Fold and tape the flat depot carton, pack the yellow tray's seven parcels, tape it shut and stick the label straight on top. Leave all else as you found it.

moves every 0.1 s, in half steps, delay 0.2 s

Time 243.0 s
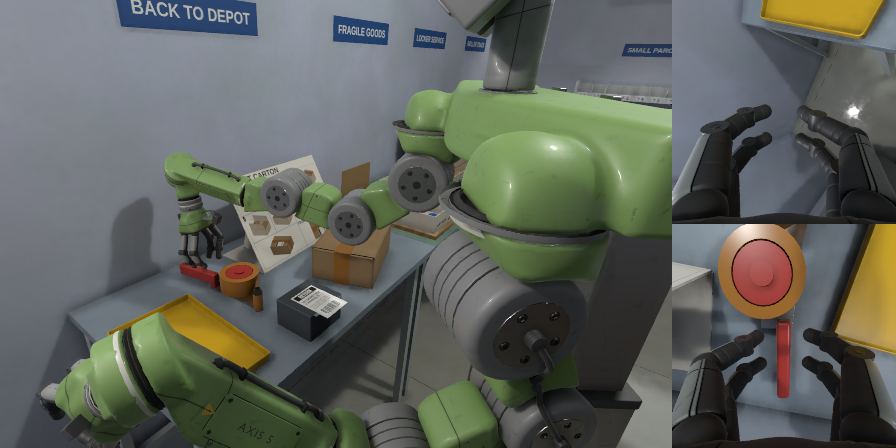C524 R413632478516598492463499407041t518472647i518528647m482529646r482471647e475572453 L420607338438569537568571482028t519521646i518478646m482478646r482522646e520609323

R498482478486458511500t500506499i500491498m500492499r500508498 L474392546506494506500
R497480476485452514500t500501500i500499500m500499500r500501500e503510498 L474392546506494506500
R496478474484450517500m500500501e502506499 L474390546504494507500e433450520
R497478472484450517500r500498501e503506498 L475390548504492507500e431448525
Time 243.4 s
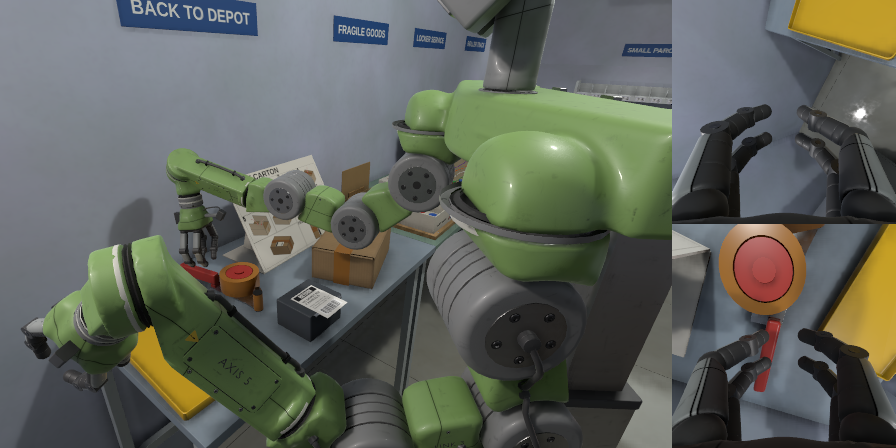C524 R412629474511599487488488401029t518477646i518522646m482523646r482477646e477573453 L415588346434566536567573486028t519521647i518478646m482478646r482522646e511600325

R497480472484450517500e503506498 L479394550505492509500e439450530
R497476472485448518500e502502499 L489406551505492511500e457460533
R498480473485448518500 L522468536501492518500
R498476473486450520500 L555536518498492520500
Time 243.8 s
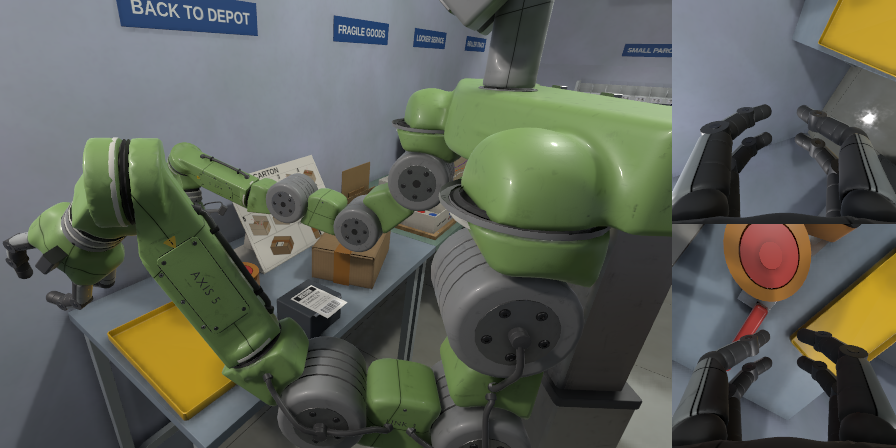C524 R410624468505598479527479406030t518477646i518523647m482523647r482477646e478575452 L409565357430562534564576492028t519521646i518478646m482478646r482522646e498588331

R500476472487450522500 L570582500499494517500
R498476471487450522500 L569598486497498514500
R497478472487450522500 L565606479496500512500
R494480471488452523500 L562610479496500509500
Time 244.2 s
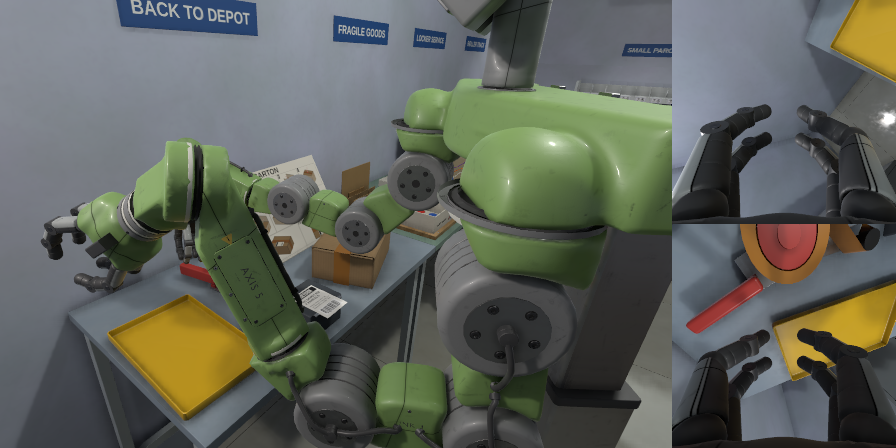C524 R409620462501596471563477426030t518477646i518523647m482523647r482477647e479576452 L417568362421553530554584496028t519521646i518478646m482478646r482522646e507599334

R495480473489452525500 L561610482496500509500
R497478472489452525500 L564608482495500510500
R498478473491452527500 L564606482495500510500
R497480476492456526500e503480498 L563604480496498509500
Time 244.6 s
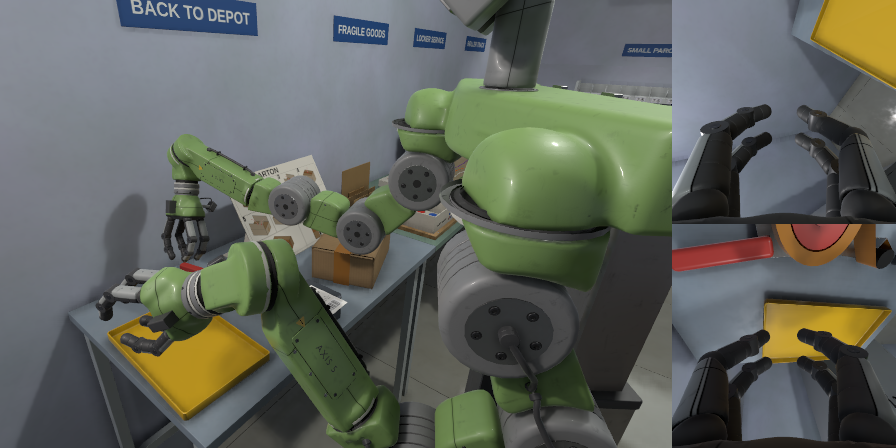C524 R408616456497593462589485456030t518477646i518523647m482523647r482477647e479576452 L430590358417547529547588493028t519521647i518478646m482478646r482522646e532618329

R496482479493460523500 L561604482497498511500
R497484480494466520500 L560598483497500511500
R499488482494472518500 L550580486498500508500
R499492487496478512500 L536560490499500505500
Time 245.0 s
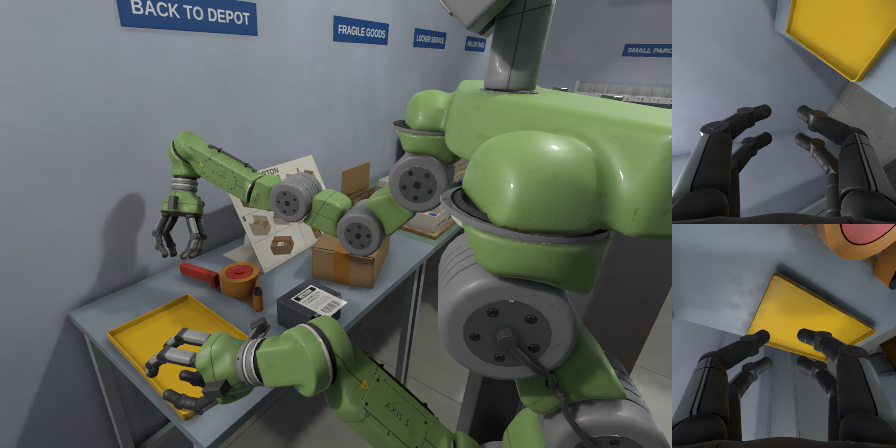C524 R406612451494589455599501488030t518477646i518523647m482523647r482477647e480574451 L443612354413541526540591491028t519521647i518478646m482478646r482522646e562625321

R500494493497488507500 L520532495498500504500
R501496497499496503500
hold
hold
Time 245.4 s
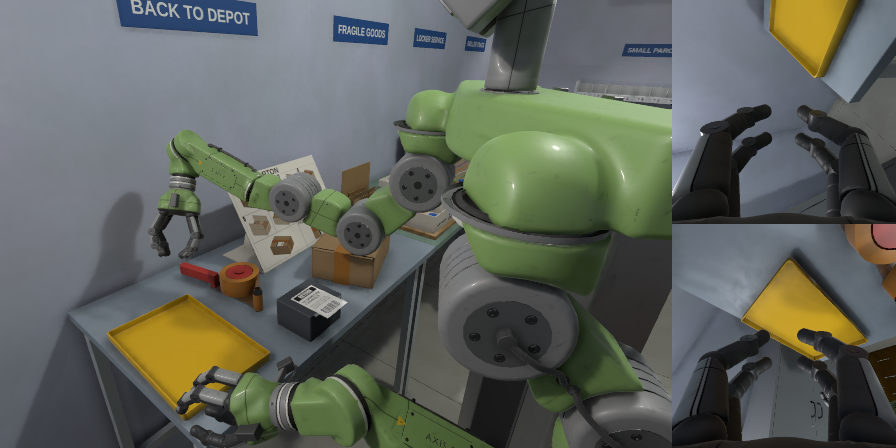C524 R406610448493587451599510504030t518477646i518523647m482523647r482477647e479574451 L451625352411538526536593489028t519521647i518478646m482478646r482522646e578622316

hold
L502500499
R502498496
R501498495
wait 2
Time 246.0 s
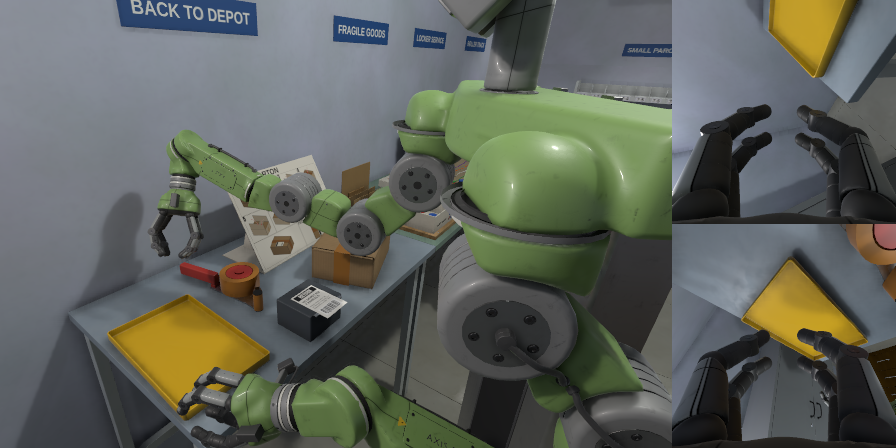C524 R406610448493587451599510504030t518477646i518523647m482523647r482477647e480574451 L451626352411538526536593489028t519521647i518478646m482478646r482522646e578622316

hold
B498499498
B491494492
B480488484
B470482475
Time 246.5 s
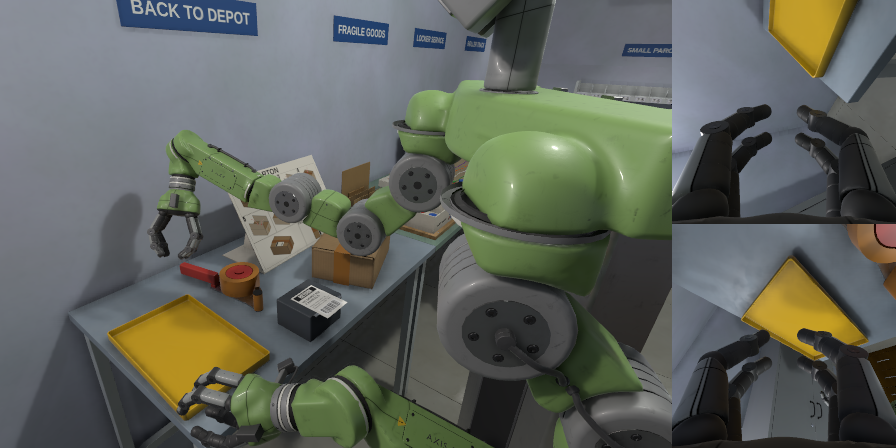C524 R406610448493587451599510504030t518477646i518523647m482523647r482477647e480574451 L451626352411538526536593489028t519521647i518478646m482478646r482522646e578622316

B461477468
B453472462
B447469457
B444468454
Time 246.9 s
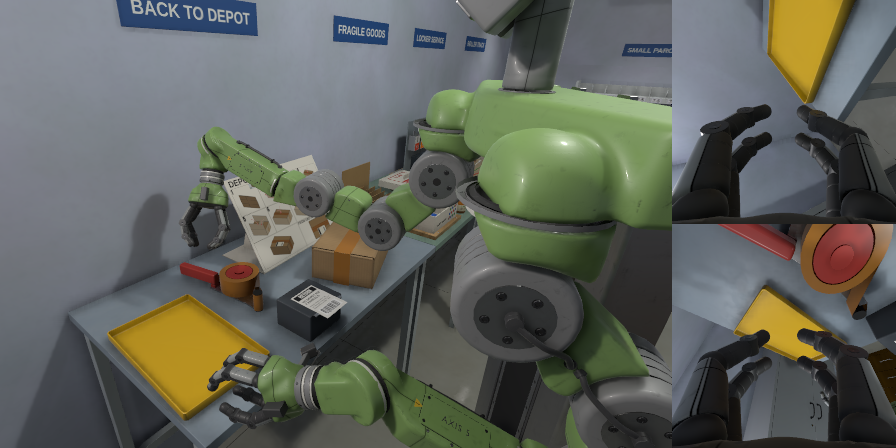C524 R423610464490587452599510498030t518477646i518523647m482523647r482477647e497574463 L461626366413538532535593487028t519521647i518478646m482478646r482522646e587621321

B443468453
B444468454
B447469457
B452472460
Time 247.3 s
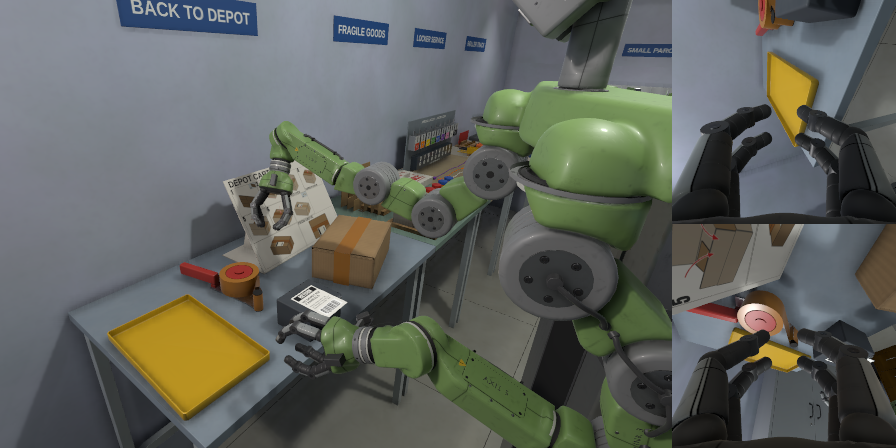C524 R461610495484587454598510484030t518477646i518523647m482523647r482477647e534574483 L485626393418538543533593482028t519521647i518478646m482478646r482522646e603622331

B459476466
B467481473
B476486480
B487492488
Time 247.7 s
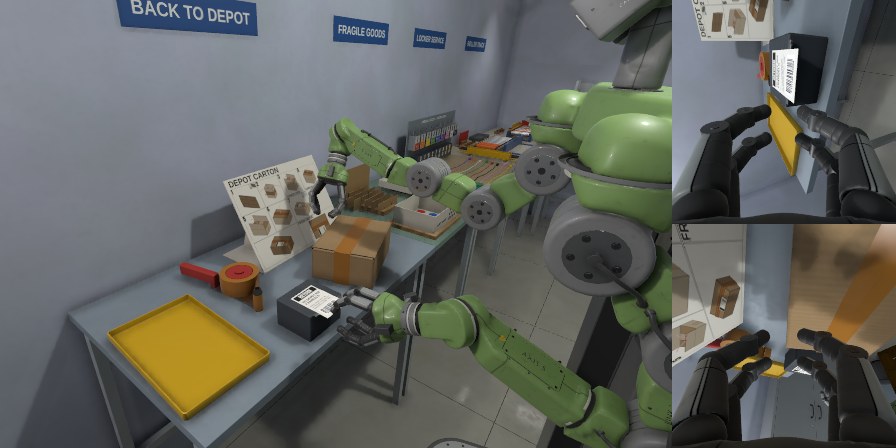C524 R498610517478587456596510473030t518477646i518523647m482523647r482477647e568574497 L510625413424538552530593478028t519521647i518478646m482478646r482522646e619622338

hold
hold
hold
hold
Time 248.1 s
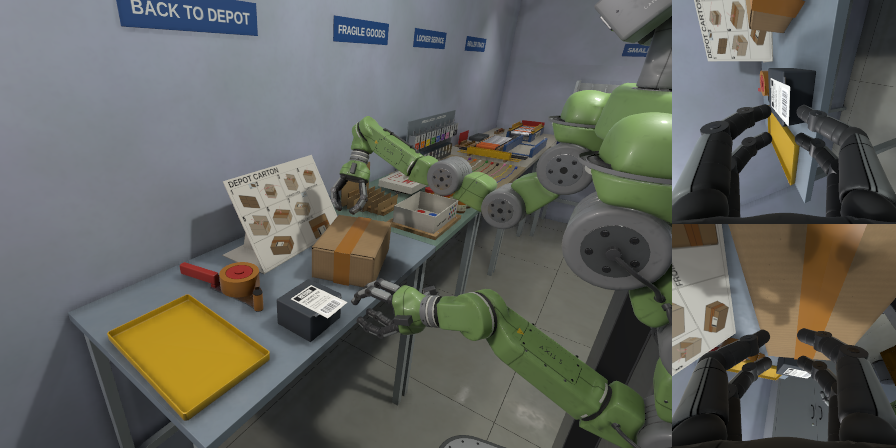C524 R510610523476587457594510469030t518477646i518523647m482523647r482477647e580574500 L519625418426537555530593477028t519521647i518478646m482478646r482522646e624622339

hold
hold
hold
hold
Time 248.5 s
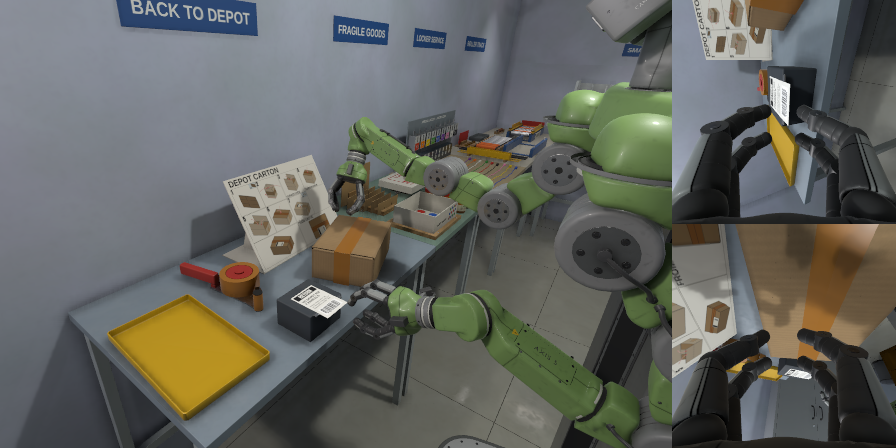C524 R509610523477587457595510469030t518477646i518523647m482523647r482477647e579574500 L517626418426538555530593477028t519521647i518478646m482478646r482522646e624622339

hold
hold
L481518511t500495500i500505500m500504500r500496500
L460534527
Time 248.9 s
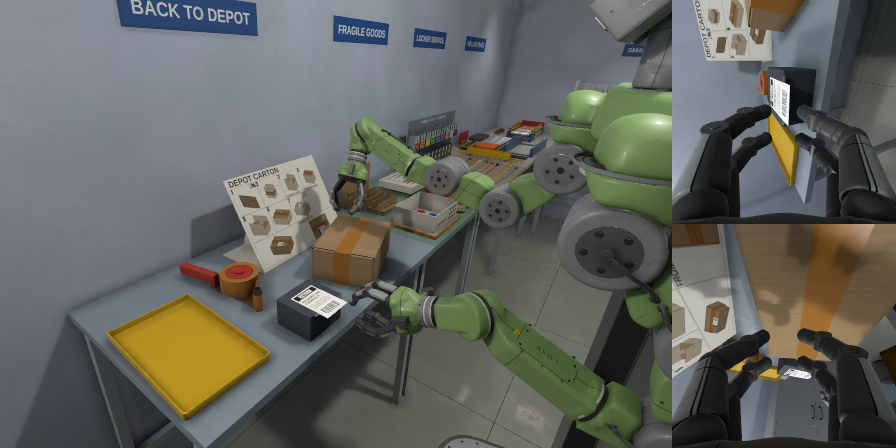C524 R509610523477587457595510469030t518477646i518523647m482523647r482477647e579574500 L517626418426538555530593477028t519521647i518478646m482478646r482522646e624622339

L449538536t500495500i500505500m500504500r500495500
L451530535t500495500i500505500m500504500r500495500
L461518528t500495500i500505500m500504500r500495500
L474506518t500495500i500505500m500504500r500495500
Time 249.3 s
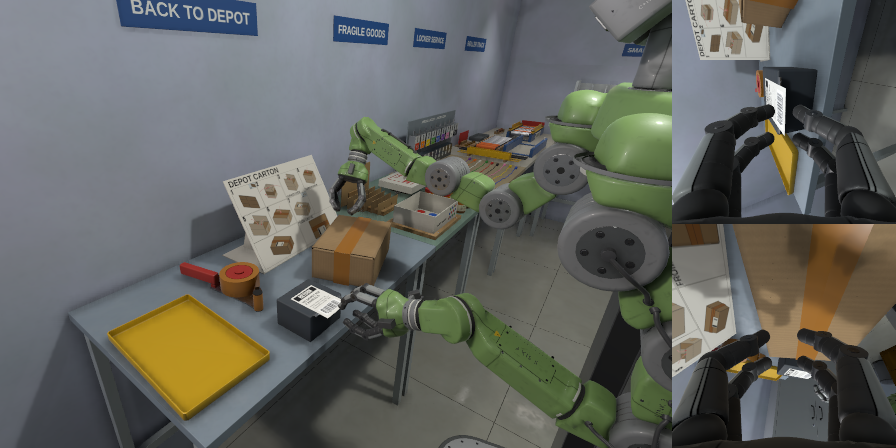C524 R509610523477587457595510469030t518477646i518523647m482523647r482477647e579574500 L510631423426538555530593477019t519517646i518482647m482481646r482518646e617626344

L486500511t500495500i500505500m500504500r500495500
L493498504t500495500i500505500m500504500r500495500
Lt500495500i500505500m500504500r500495500
Lt500495500i500505500m500505500r500495500
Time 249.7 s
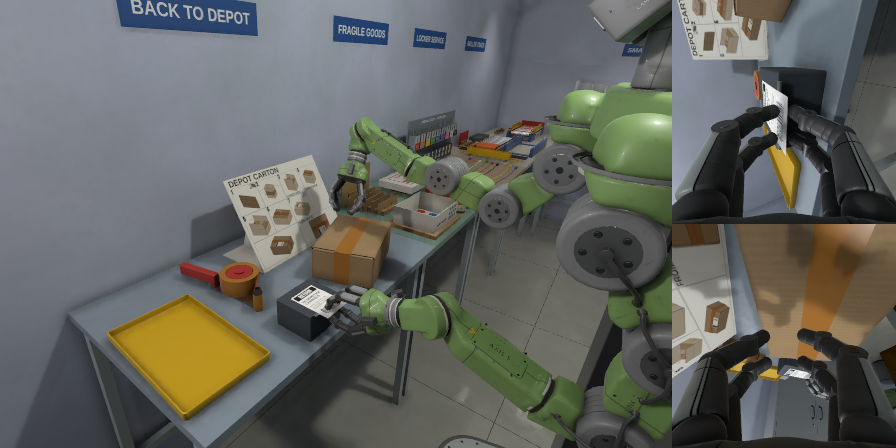C524 R509610523477587457595510469030t518477646i518523647m482523647r482477647e579574500 L504634428426538555530593477007t519510647i518488647m482486646r482512646e611629349

Li500505500m500505500r500495500
Lt500501500i500500499m500505500r500496500
Lt500498499i500503499m500501500r500499500
Lt500494497i500508496m500505497r500494497
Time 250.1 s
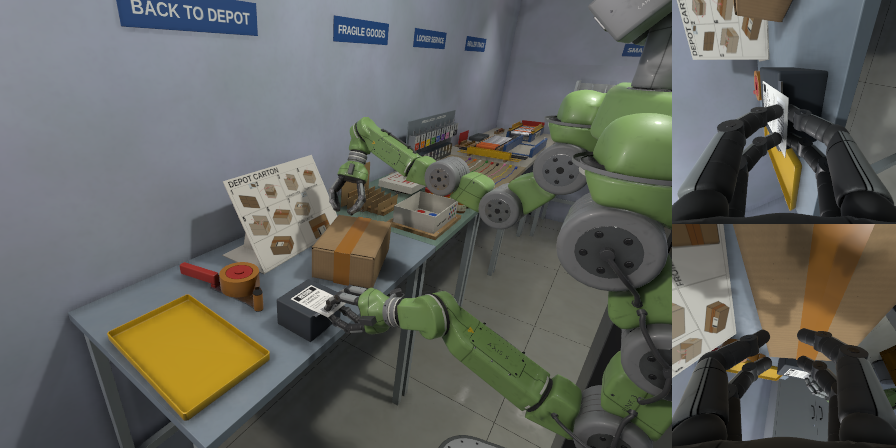C524 R509610523477587457595510469030t518477646i518523647m482523647r482477647e579574500 L503634428426538555530593477000t519506647i518491647m482491647r482507647e610629349

Lt500491496i500513495m500510495r500489495
hold
hold
L502490499
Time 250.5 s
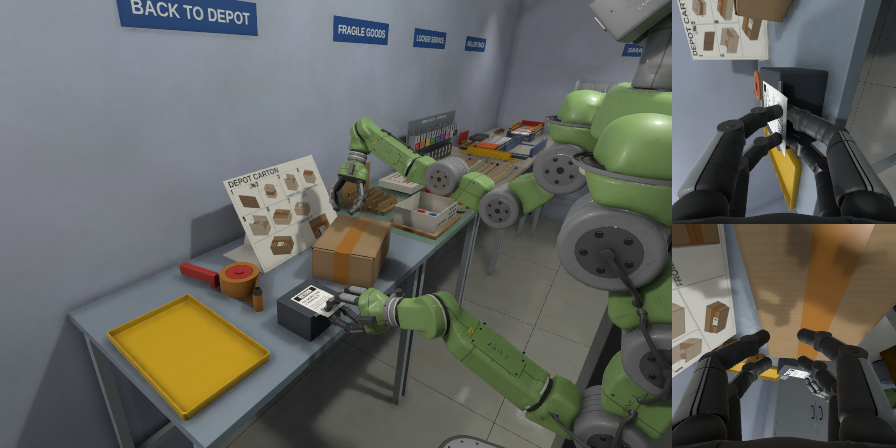C524 R509610523477587457595510469030t518477646i518523647m482523647r482477647e579574500 L503634428426538555530593477000t519505647i518492647m482492646r482506647e610629349

L502478499
L502464499
L502452496r500492496
L502438496
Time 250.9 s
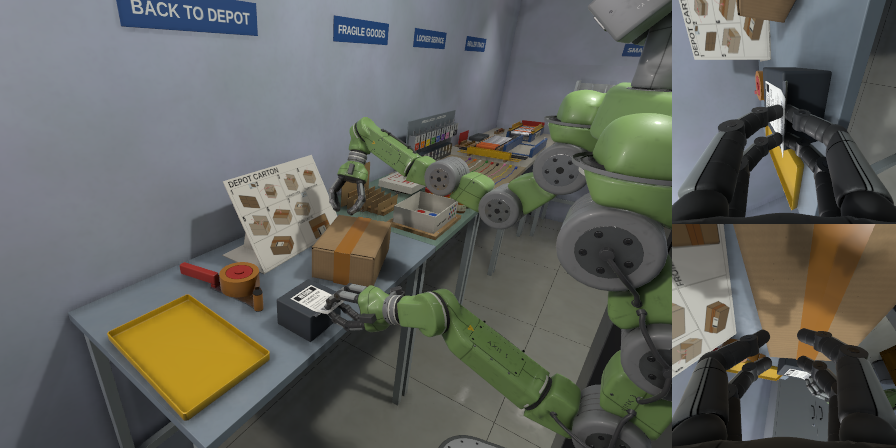C524 R509610523477587457595510469030t518477646i518523647m482523647r482477647e579574500 L503632428426538555530593477000t519505646i518492647m482492646r482505646e610629350

L502432499
L502440499
L501454497
L501474497
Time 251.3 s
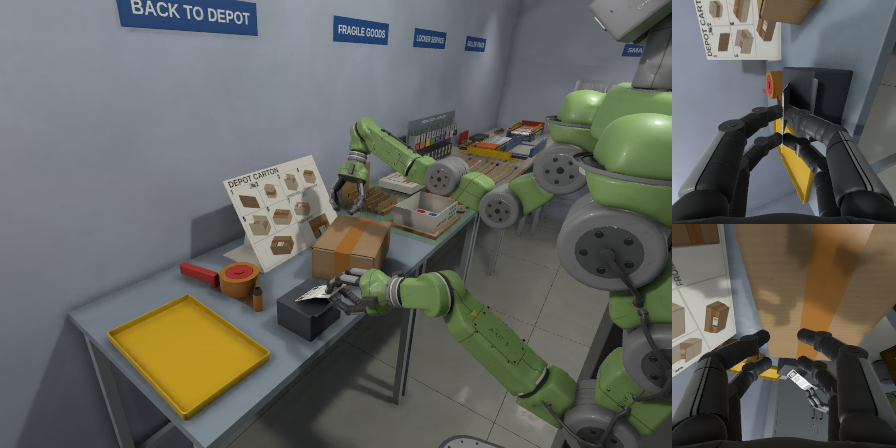C524 R509610523477587457595510469030t518477646i518523647m482523647r482477647e579574500 L503620428426538555530593477000t519505646i518493647m482492646r482504646e607628352

L502490499
hold
hold
hold
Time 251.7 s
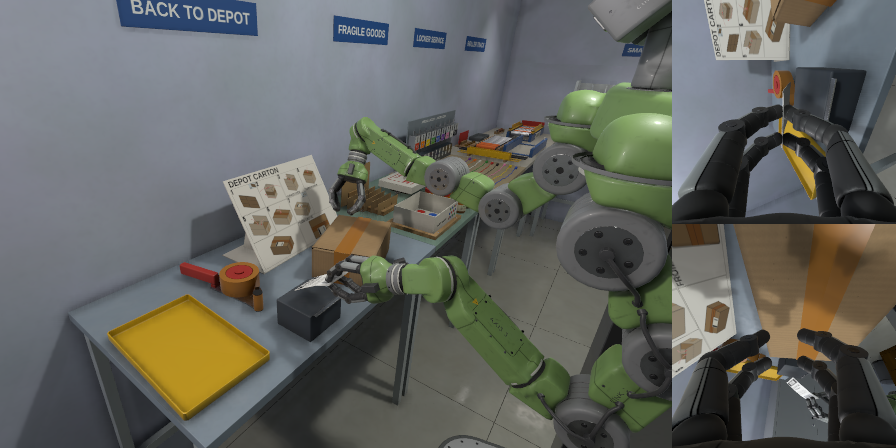C524 R509610523477587457595510469030t518477646i518523647m482523647r482477647e579574500 L503614428426538555530593477000t519505646i518493647m482492646r482504646e604627354

hold
L498500497
hold
L500500496
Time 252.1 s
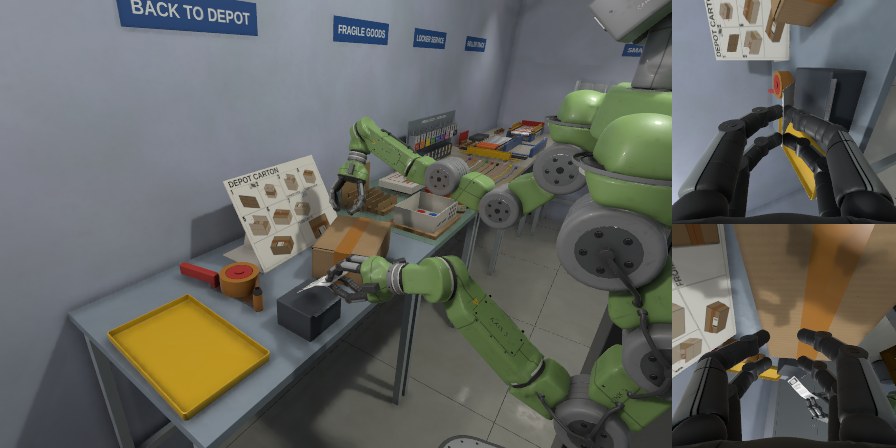C524 R509610523477587457595510469030t518477646i518523647m482523647r482477647e579574500 L503614428426538555530593477000t519505646i518493647m482492646r482504646e604627353

hold
hold
hold
R506496510499500498500 L502486515499508498500
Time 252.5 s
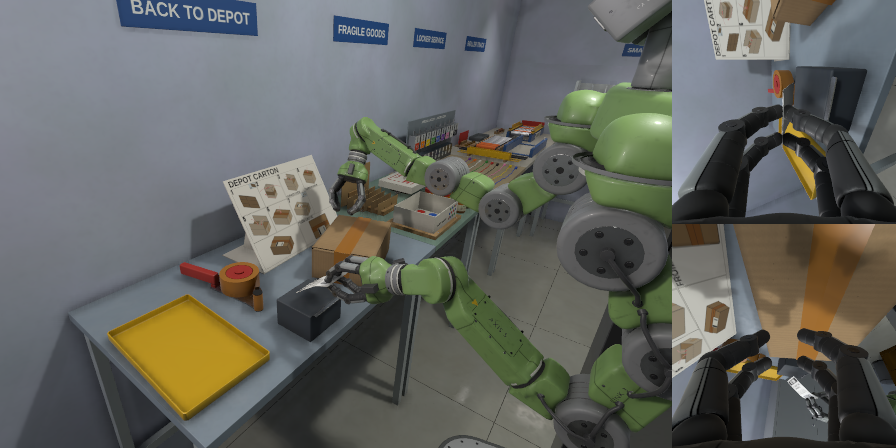C524 R509610523477587457595510469030t518477646i518523647m482523647r482477647e579574500 L503614428426538555530593477000t519505646i518493647m482492646r482504646e604627354

R510494524497500495500 L502472534497516495500
R511492530496500493500 L500460558494524494500
R511494530496500493500 L500452577490532492500
R512494528499500494500 L501450591490540492500
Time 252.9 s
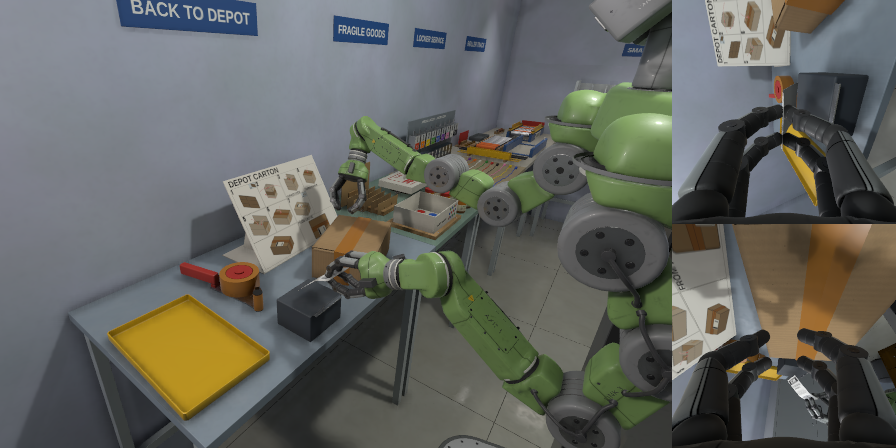C524 R510610526478587456595508469030t518477646i518523647m482523647r482477647e579572502 L503612431430540559530592474000t519505646i518493647m482492646r482504646e601627356

R511492526499500494500 L503456597490544492500
R513490525497500495500 L502468599493546492500
R512492523497500495500 L502480599496546493500
R508496514 L500490600497546495500
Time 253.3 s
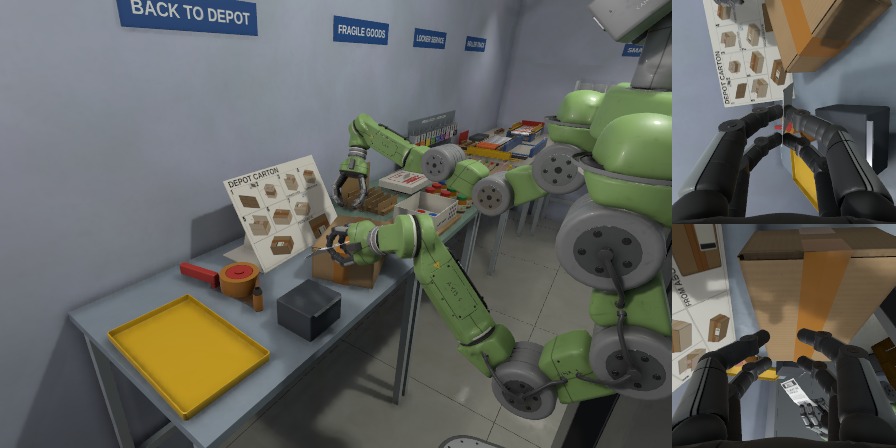C524 R512609532483587454595502469030t518477646i518523647m482523647r482477647e577566507 L504603451450548572526588460000t519505646i518493647m482492646r482504646e582622370

L501494602500546496500
L501500602505548497500
L501506602508548498500
L500514600511546498500
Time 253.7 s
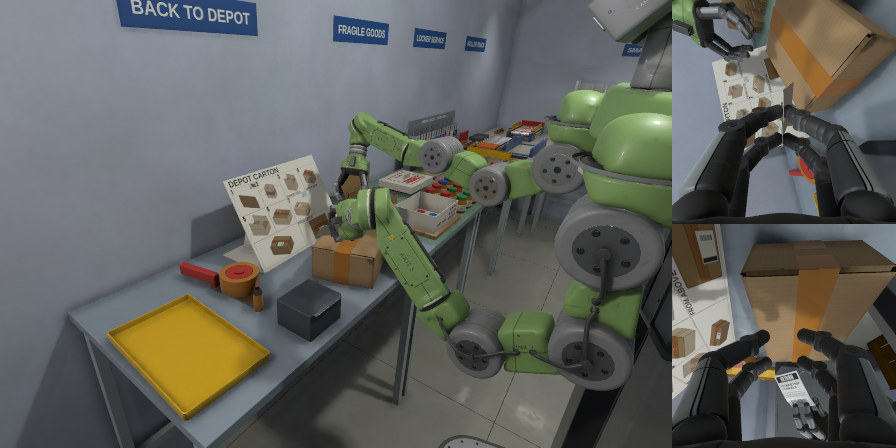C524 R514608536485586452595500469030t518477646i518523647m482523647r482477647e577562510 L504600473478551583514586451000t519505646i518493647m482492646r482504646e566615383

L500520600512544500500
L499528599514540501500
L499530592517538501500
L499526568514528501500
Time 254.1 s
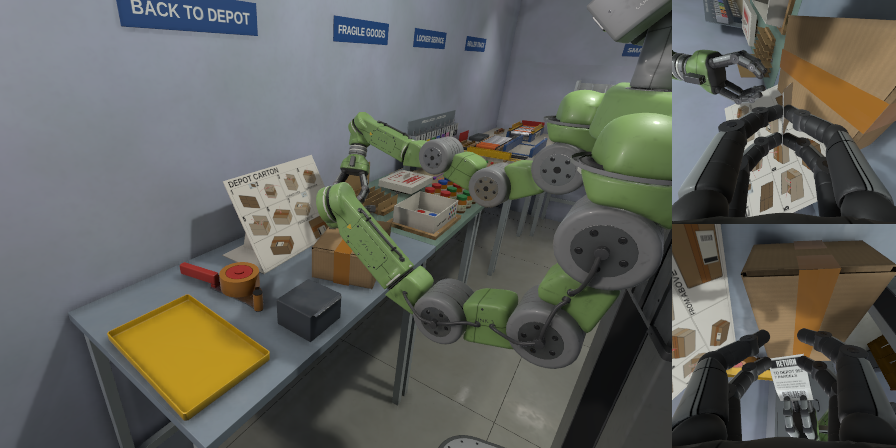C524 R514608536485587452595500469030t518477646i518523647m482523647r482477647e577562510 L505603496508546588499589454000t519505646i518493647m482492646r482504646e553607395

L501520544510518501500
L504512521505508501500
hold
hold
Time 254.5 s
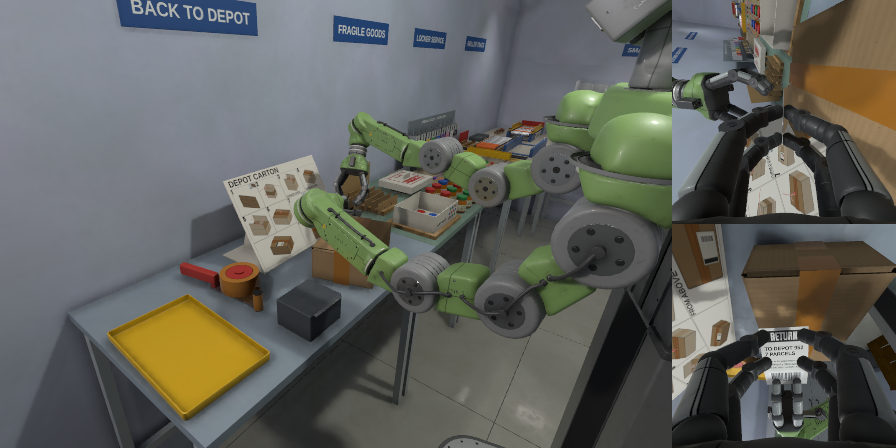C524 R513608536485586452595500469030t518477646i518523647m482523647r482477647e577562510 L506608512528538588489593464000t519505646i518493647m482492646r482504646e545599405

hold
Lt500494497i500512494m500510495r500493497
hold
R500502493504500500500 L501506497
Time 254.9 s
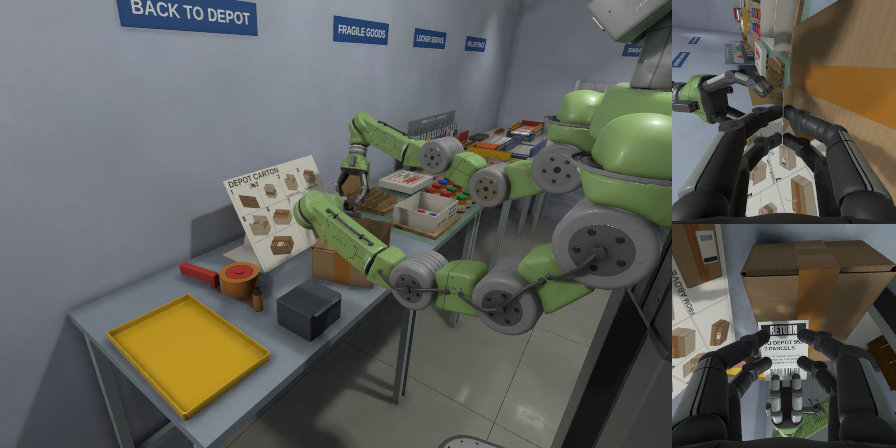C524 R514608536485586452595500469030t518477646i518523647m482523647r482477647e577562510 L506608513529537588488593465000t519505646i518493647m482492646r482504646e545599406

R500508484510500497500 L502518499
R497514476516500495500 L501526497496500500500
R493518469524500493500 L499526491488500503500
R493522465532500490500 L498522485483500506500
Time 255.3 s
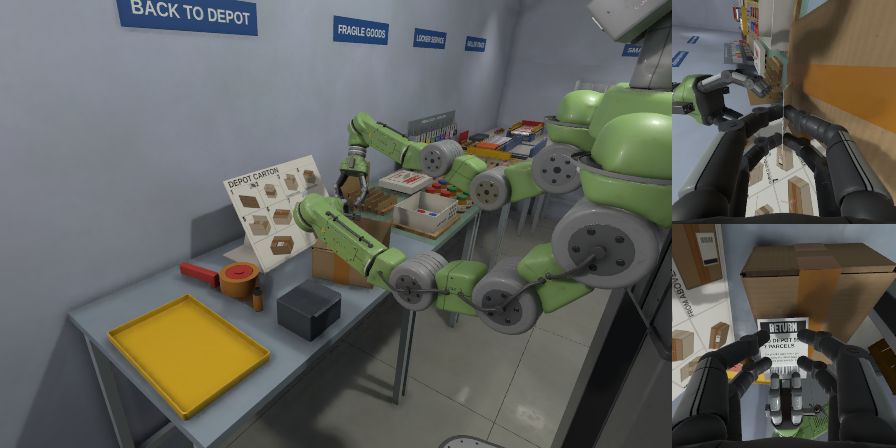C524 R513609535486589456595500469030t518477646i518523647m482523647r482477647e577564508 L506611513529538588489593464000t519505646i518493647m482493646r482505646e545599406

R492524460537500487500e490534441 L497516483479500508500e498490504
R493526462538500486500e491528440 L497512483479500508500e493488511
R493526469535498488500e491528447 L498510485478500506500
R494526475530498491500e491530459 L500508488483500506500
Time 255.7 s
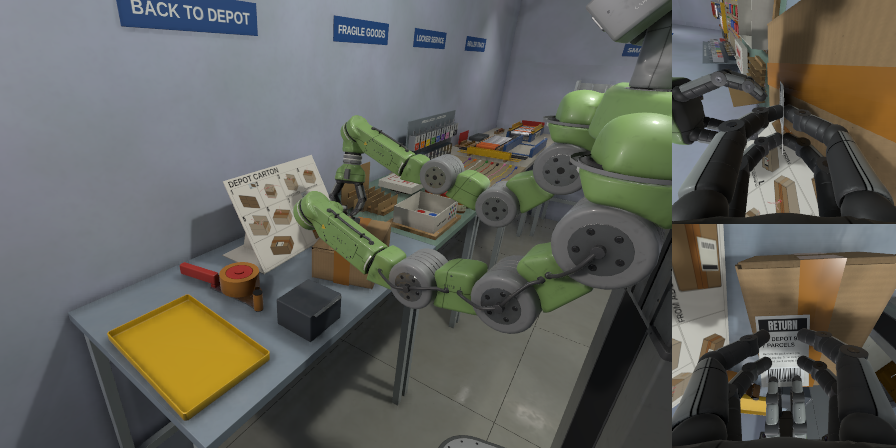C524 R511615528493597479595500469030t518477646i518523647m482523647r482477647e576572498 L505616510527550582485587452000t519505646i518493647m482493646r482505646e545598407

R497524483524500493500e495524468 L501502495490500503500
R498522489516500495500
R500516496
R502516496
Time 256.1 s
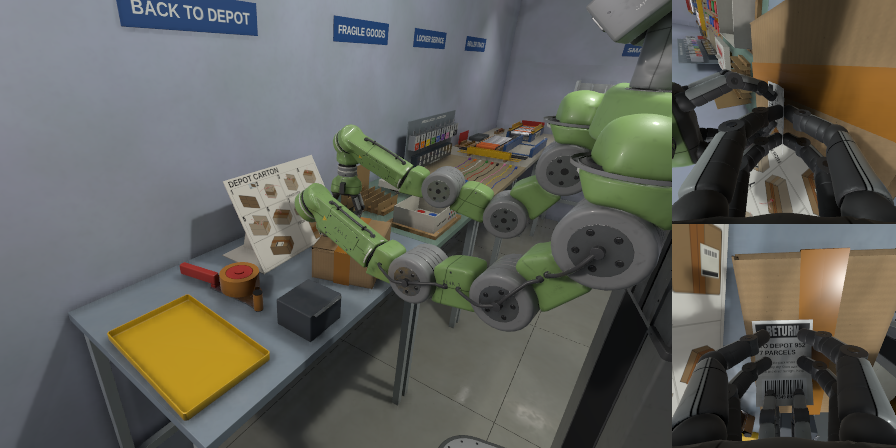C524 R510621525500600499595500469030t518477646i518523647m482523647r482477647e575578488 L505618509525559577482581444000t519505646i518493647m482493646r482505646e544596408

R502514496
R502514496 L501494497
hold
hold
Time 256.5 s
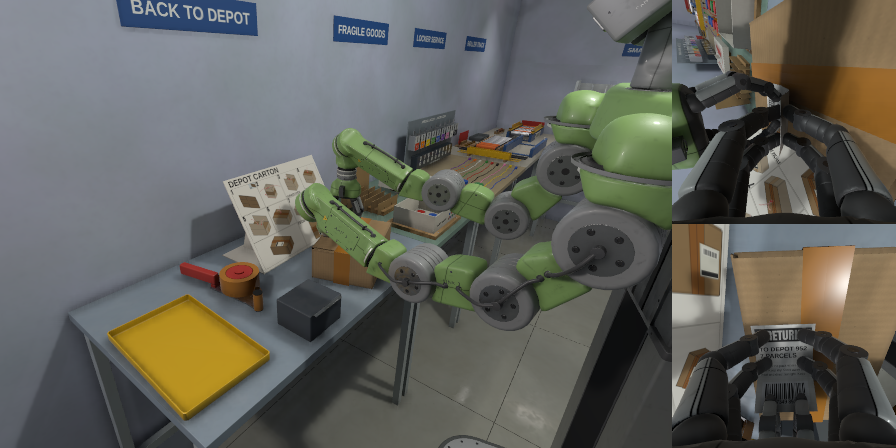C524 R510622525500600500595500469030t518477646i518523647m482523646r482477646e574580487 L505619509525559577482581444000t519505646i518493647m482493646r482505646e544596408

Lt500503500i500498500m500498500r500502500
hold
R503512498r500499501 Lr500502500
Lt500503500i500498500m500498500r500502500
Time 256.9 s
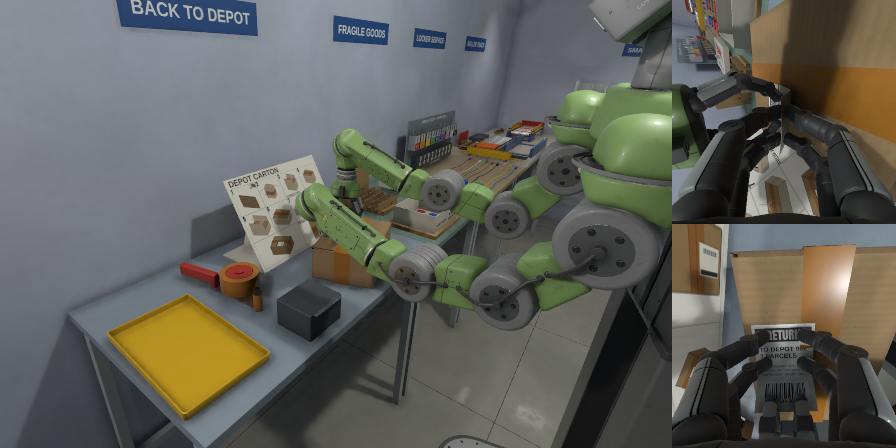C524 R510623525500600500595500469030t518477646i518523647m482523646r482477646e574580487 L505618509525559577482581444000t519508647i518493646m482492646r482508647e544596408

Li500498500m500498500r500502500
Lt500503500r500502500
Rm500499501 Lt500502499i500498500m500498500r500502500
hold
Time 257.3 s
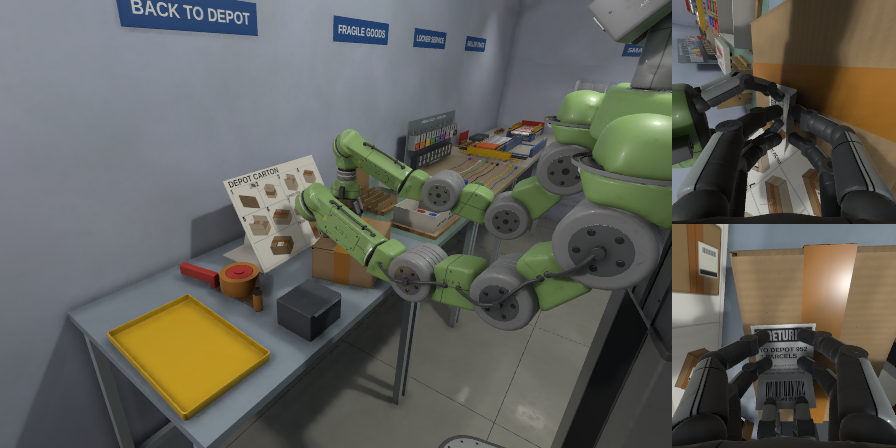C524 R510623525500600500595500470030t518477646i518523647m482523646r482478646e574580487 L505618509525559577482581444008t519514648i518490646m482490646r482513648e544596408

Rr500498501
hold
Rm500500501 Lt500502499i500498500m500498500r500502500
hold
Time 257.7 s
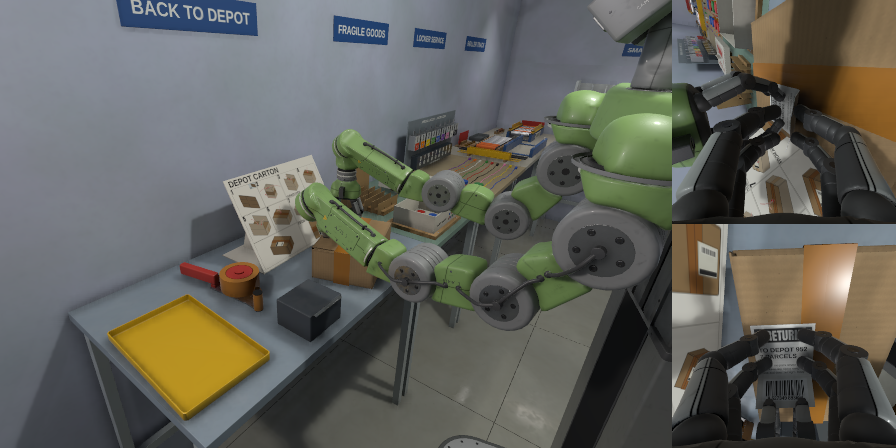C524 R510623525500600500595500470030t518477646i518523647m482523647r482477647e574581487 L505618509525559577482581444013t519518648i518489646m482488646r482516649e544596408

Lt500502499r500502500
L499498491t500502499i500498500m500498500r500502500
L497498488t500502499
L496498481t500502499i500498500m500498500r500502500
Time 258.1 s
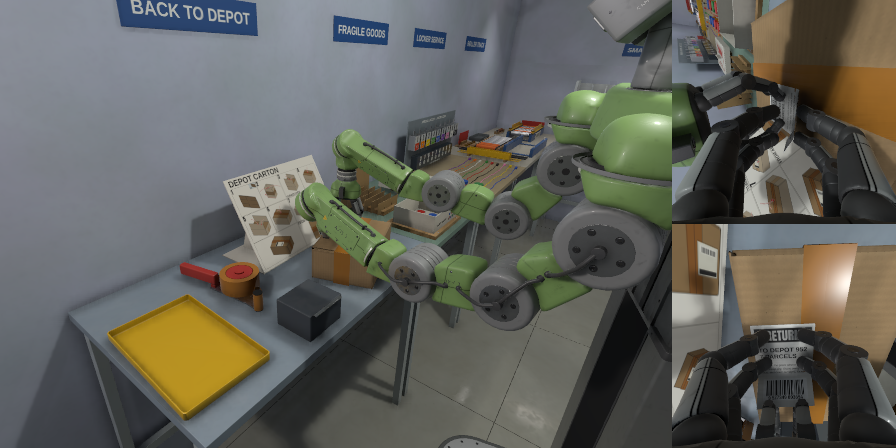C524 R510623525500600500595500470030t518477646i518523647m482523647r482477647e574581487 L505618509525559577482581444018t519521647i518487646m482487646r482519649e544596408

L494498478i500498500m500498500r500502500
L493498474r500502499
L491496470i500498499m500498499r500502499
L490496468t500499500r500502499
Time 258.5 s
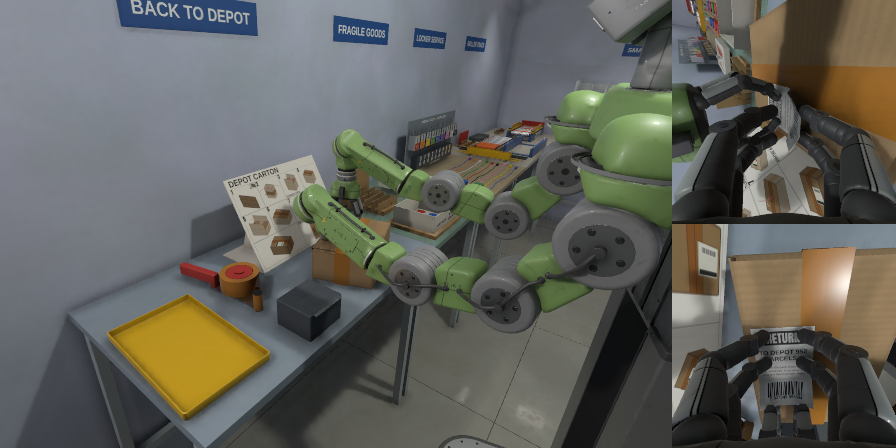C524 R510623525500600500595500469030t518477646i518523646m482522647r482477647e574581487 L504618506525559577482581444023t519524647i518485646m482485646r482524650e544597407

Rm500503500 L491496470i500497500m500498500r500502499
Rr500498500 L495496480i500496500m500497500r500502499
L495498489i500496500m500497500r500502499
Rm500503501 Lt500499500i500496500m500497500
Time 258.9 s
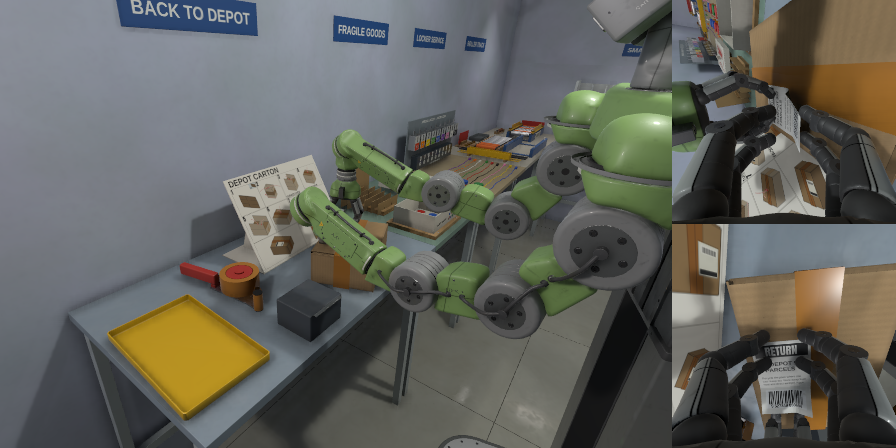C524 R510623525499600500595501469030t518477646i518523647m482522646r482477647e574581487 L503618501525558577482581444025t519524647i518483646m482483645r482527650e544599404

Lt500498500i500496501m500496501r500502499
Lt500500501i500496501m500496501
Lt500502500i500496500m500495501
Rm500504501 Lt500503500i500497500m500496501r500500499
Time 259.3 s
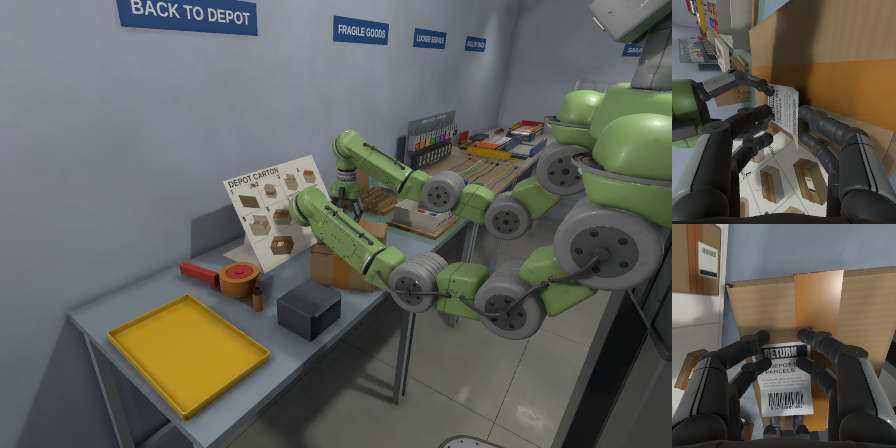C524 R510623525500600500595500469030t518477646i518523646m482522646r482477646e574581487 L502618501525559577482581444029t519523647i518478646m482479646r482529649e544598404

Li500497500m500496500
Rr500499501 Li500496500m500496500r500499499
Rm500504502 Lm500496500r500499499
Li500496500m500496500r500499499
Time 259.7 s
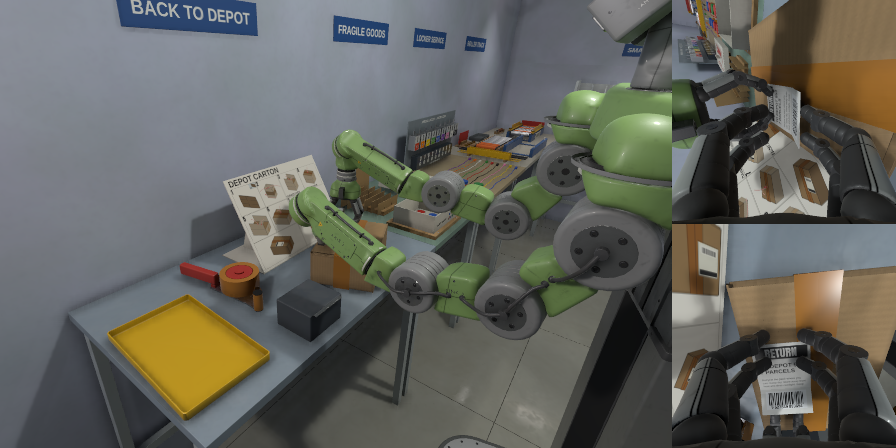C524 R510623525500600500595500469030t518477646i518523646m482522646r482477646e574581487 L502618501525559577482581444035t519526647i518475646m482474646r482529648e544599404

Rm500504502 Li500496500m500496500r500499499
Li500496500m500496500r500499499
R503508498m500505502 L501498495i500497500
L500498493
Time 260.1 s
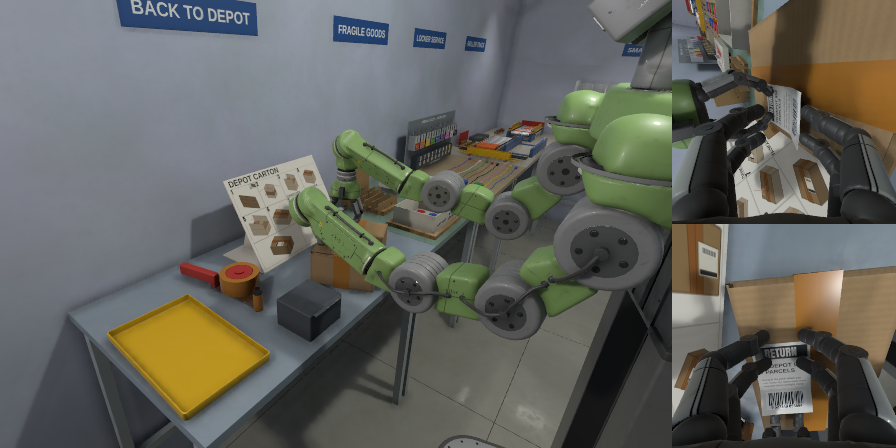C524 R510623525500600500595500469030t518477646i518523647m482522647r482477647e574581487 L502618501525559577482581444040t519526647i518470646m482469646r482527647e544599404

L499498491
Rr500499501 L499498491
L499498491
Rm500506501 L499498491
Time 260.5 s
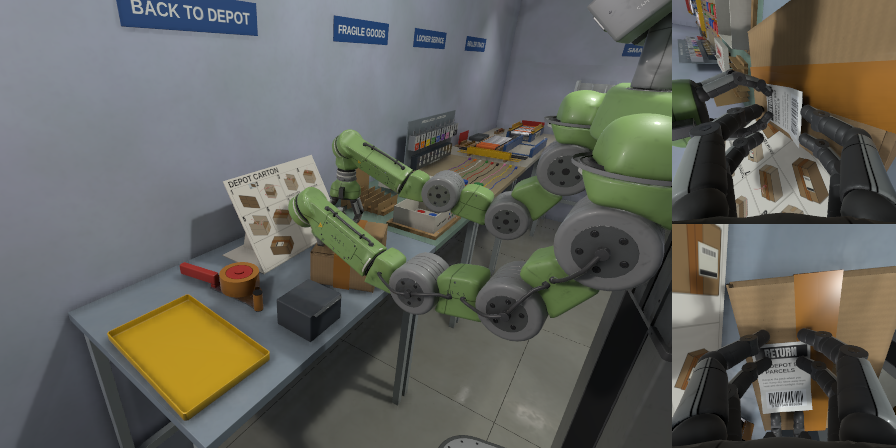C524 R510623525500600500595500469030t518477646i518523647m482522647r482477647e574581487 L502618499525559577482581444042t519526647i518468646m482468646r482526646e544599403

L498498489
L498498489
hold
hold
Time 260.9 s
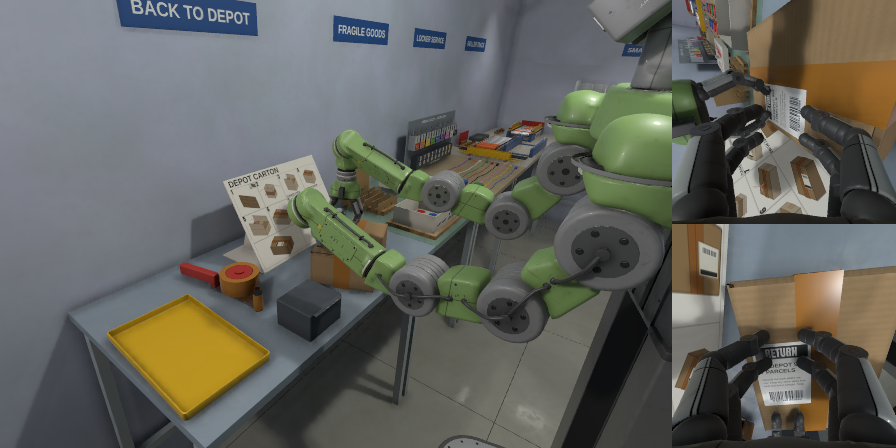C524 R510623525499600500595501469030t518477646i518523647m482523646r482477647e574581487 L501618498525559577482581444042t519526647i518468646m482468646r482526646e544599402

hold
Rr500498501
hold
L501498497
Rm500504502
hold
L502498499
hold
Rr500498500 L500496496t500505499i500502500m500502500r500504500
R505500497 L495490473500498500500t500510499i500496500m500496500r500510500
R502492496 L490482450500494500500t500515500i500490500m500491500r500515500
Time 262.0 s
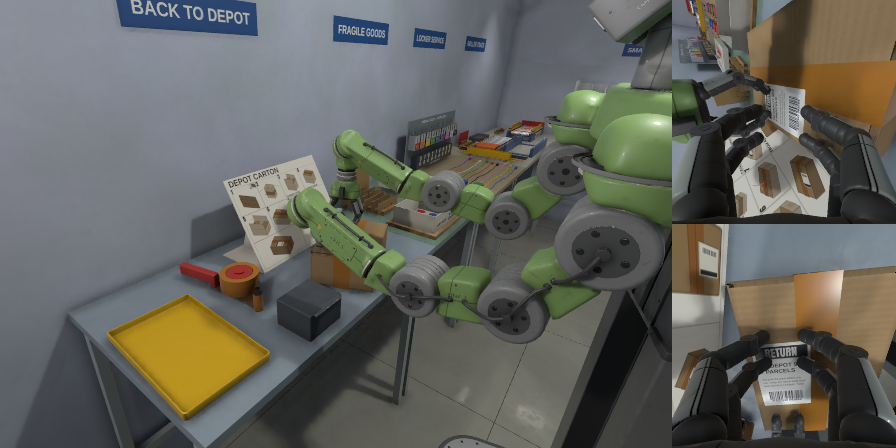C524 R510623525499600500595501469030t518477646i518523647m482523647r482477647e574581487 L501617497525559577482581444042t519526647i518468646m482468646r482526646e544599402

R495484489500494500500 L492472432500492500500t500517500i500485500m500485500r500517500
R489480478500490500500m500501500r500501500 L497464422502494499500i500487500m500487500r500513500
R487484459500492500500m500497499 L509458422t500507500m500492500
R484490439 L516456427501500497500
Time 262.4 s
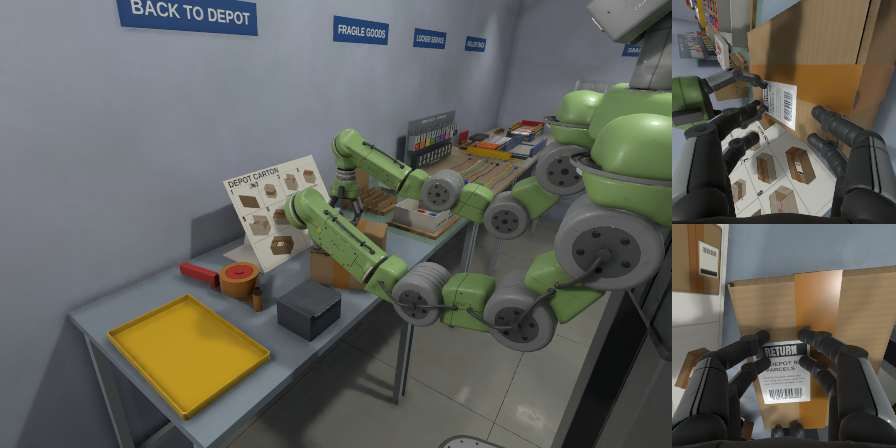C524 R509622524500600500596500471030t518477646i518523647m482527648r482476647e574580486 L499614488522559578484581443066t519541647i518460647m482460646r482540647e545602397

R484498430m500497499 L519452428i500499500
R484504430 L521452426
R488512446 L524452427
R495514468 L521454431
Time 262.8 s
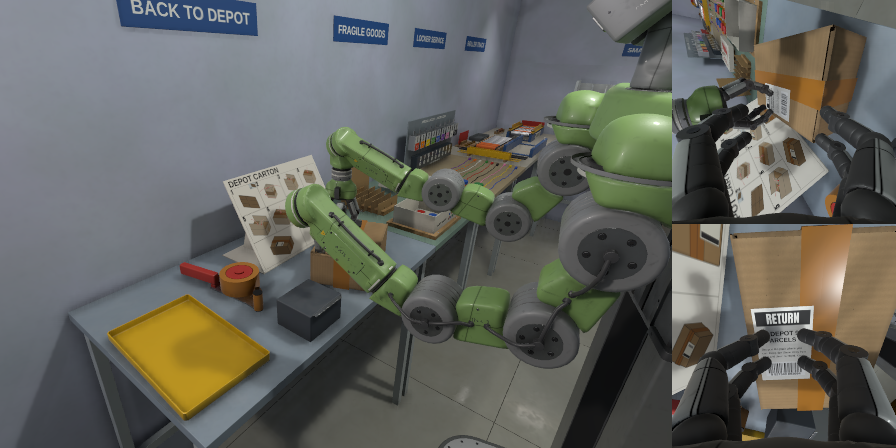C524 R506620513500600500597500474030t518477646i518523647m482524647r482477647e573578481 L502605473521558579486581444080t519548647i518452647m482452646r482547647e548603388

R499514487500500500500 L519460442498502501500
R501510495 L515470456
R502506499 L511484475
L504494491
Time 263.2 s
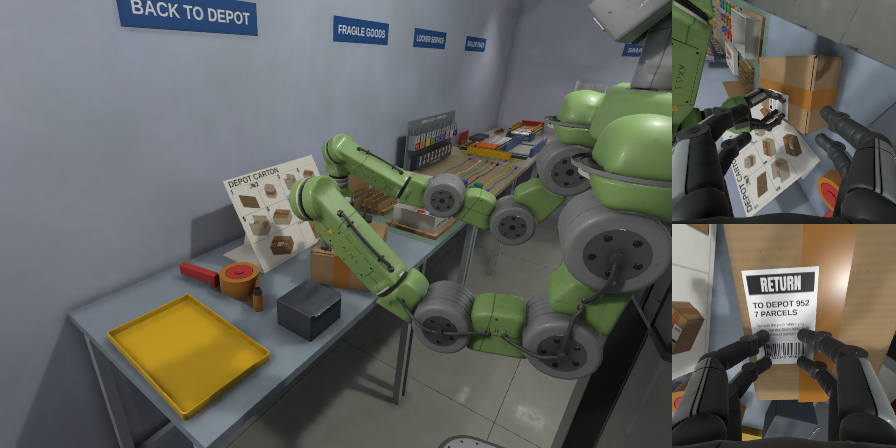C524 R504623505500600500597500474030t518477646i518523647m482523647r482477647e573580477 L505595458521558579486581443080t519548647i518452647m482452646r482548646e551602382

hold
hold
hold
hold
